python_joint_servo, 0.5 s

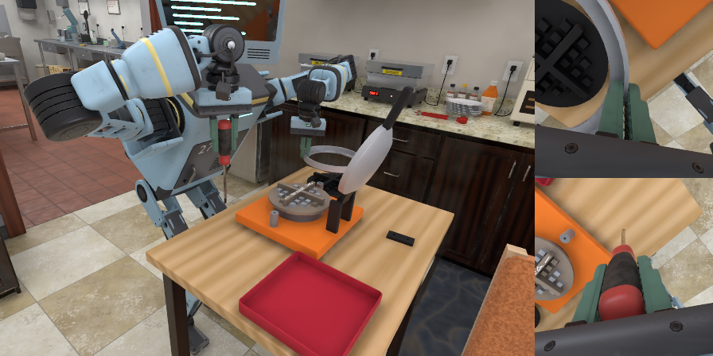R joints 154 58 -85 118 120 -108 -82, 391 -265 275, 1 1 -100, -53 -85 -1, 29. L joints 150 43 -103 133 -71 80 29, 359 151 131, 0 -1 -100, -84 -54 1, 4. Torso joints 329. Base. Camera 877 -756 520, -54 73 -42, 79 61 5
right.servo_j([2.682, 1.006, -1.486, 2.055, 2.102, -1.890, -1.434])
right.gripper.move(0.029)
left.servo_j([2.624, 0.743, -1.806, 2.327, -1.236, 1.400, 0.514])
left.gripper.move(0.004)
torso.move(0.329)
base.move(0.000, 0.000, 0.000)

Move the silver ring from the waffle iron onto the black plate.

right.servo_j([2.683, 1.005, -1.485, 2.054, 2.103, -1.891, -1.434])
right.gripper.move(0.000)
left.servo_j([2.529, 0.792, -1.894, 2.356, -1.406, 1.347, 0.693])
left.gripper.move(0.000)
